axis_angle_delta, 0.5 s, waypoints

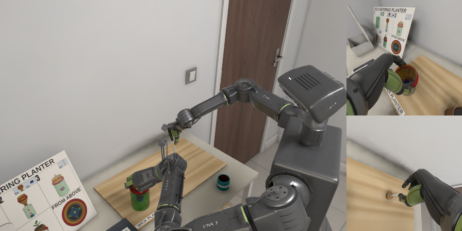R 604 -248 114, -4 -7 -100, 84 -54 1, 9, tips 15 29 123, 16 64 125, 6 43 73, -10 40 65, -21 39 59. L 575 103 141, 41 -32 -86, -66 -75 -4, 66, tips 15 -8 124, 24 -88 126, 7 -90 126, -10 -42 56, -22 -42 51. Base. Camera 58 805 982, 40 -76 -52, -88 -47 1

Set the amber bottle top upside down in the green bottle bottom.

right position: -0.5 0.1 -0.8; gripper: 1.1; thumb: 0.0 -0.1 0.0; index: -0.1 0.1 0.1; middle: 0.0 0.0 0.1; ring: 0.0 0.0 0.1; little: 0.0 0.0 0.1
left position: 0.0 0.0 0.0; rotation: 0.92 0.22 0.32 0.1; gripper: 7.1; thumb: 0.0 0.3 0.0; index: 0.0 -0.3 0.0; middle: 0.0 -0.4 0.0; ring: 0.0 0.1 0.0; little: 0.1 0.0 0.0
base: 0.0 0.0 0.0
